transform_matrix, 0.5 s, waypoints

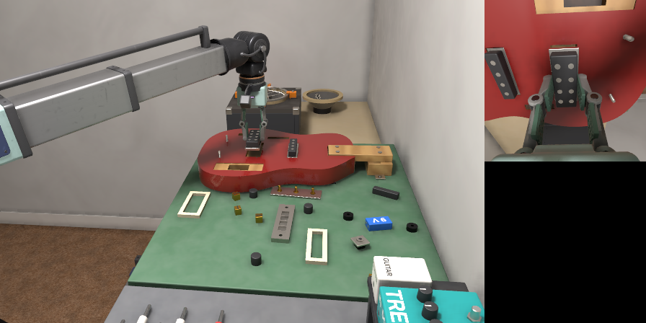R 714 -554 96, 0 0 -100, 0 100 0, 31. Base. Camera -322 -708 526, 88 16 -44, 16 -99 -5
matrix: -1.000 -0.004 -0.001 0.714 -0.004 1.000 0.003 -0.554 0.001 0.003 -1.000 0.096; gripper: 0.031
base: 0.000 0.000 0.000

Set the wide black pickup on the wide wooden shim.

matrix: -1.000 -0.005 0.002 0.715 -0.005 1.000 0.002 -0.555 -0.002 0.002 -1.000 0.085; gripper: 0.000
